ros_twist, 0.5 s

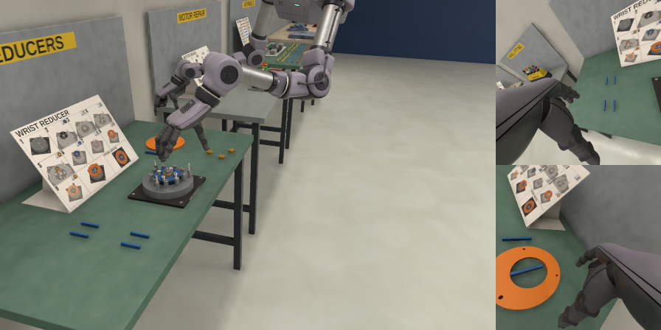R 485 -397 123, 2 1 -100, 100 -6 2, 62, tips 15 -8 124, 25 95 126, 5 44 74, -11 40 66, -27 38 59. L 593 424 300, 0 0 -100, -100 0 0, 96, tips 15 12 123, 26 -105 124, 5 -106 125, -16 -106 122, -40 -102 103. Base. Camera 776 1254 692, -36 -81 -46, -92 39 3

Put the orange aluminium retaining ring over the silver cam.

right_twist: {linear: {x: -0.057, y: 0.137, z: -0.142}, angular: {x: -0.03, y: 0.04, z: 0.16}}
right_gripper: {position: 0.034}
right_thumb: {thumb_x: 0.000, thumb_y: 0.035, thumb_z: -0.027}
right_index: {index_x: -0.001, index_y: -0.024, index_z: -0.025}
right_middle: {middle_x: 0.000, middle_y: 0.000, middle_z: 0.000}
right_ring: {ring_x: 0.000, ring_y: 0.000, ring_z: 0.000}
right_little: {little_x: 0.000, little_y: 0.000, little_z: 0.000}
left_twist: {linear: {x: 0.000, y: 0.000, z: 0.000}, angular: {x: 0.00, y: 0.00, z: 0.00}}
left_gripper: {position: 0.096}
left_thumb: {thumb_x: 0.000, thumb_y: 0.000, thumb_z: 0.000}
left_index: {index_x: 0.000, index_y: 0.000, index_z: 0.000}
left_middle: {middle_x: 0.000, middle_y: 0.000, middle_z: 0.000}
left_ring: {ring_x: 0.000, ring_y: 0.000, ring_z: 0.000}
left_little: {little_x: 0.000, little_y: 0.000, little_z: 0.000}
cmd_vel: {linear: {x: 0.000, y: 0.000}, angular: {z: 0.000}}
